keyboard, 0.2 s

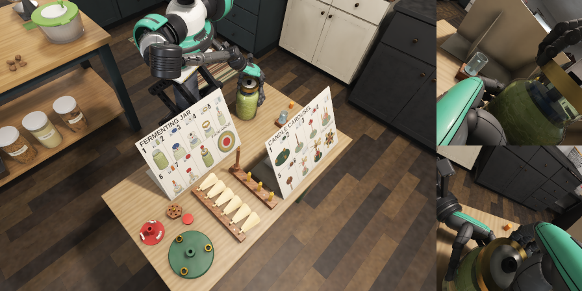R 138 838 924, 2 100 -1, 94 -2 34, 85, tips 15 -6 125, 22 94 126, 4 94 126, -13 87 122, -28 87 109. L 145 938 936, -52 15 -84, -85 0 53, 96, tips 15 13 122, 21 -105 124, 4 -105 125, -12 -104 122, -27 -99 105. Base. Camera 1040, -1 82 57, 100 1 0

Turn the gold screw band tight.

R> s1 e21 x15 L> x8
